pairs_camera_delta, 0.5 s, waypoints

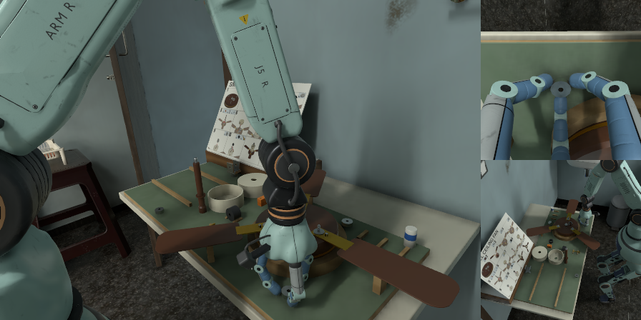R 85 231 530, 7 94 34, -16 -33 93, 25, tips 0 -20 147, 18 10 147, -18 10 147. Base. Camera 1198, -8 -93 -35

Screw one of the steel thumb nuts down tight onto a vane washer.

grip=-20 thumb thumb_x=+0 thumb_y=+12 thumb_z=-4 index index_x=-15 index_y=-8 index_z=-7 middle middle_x=+16 middle_y=-8 middle_z=-7 | base forward=+0 left=+0 turn_left=+0.0
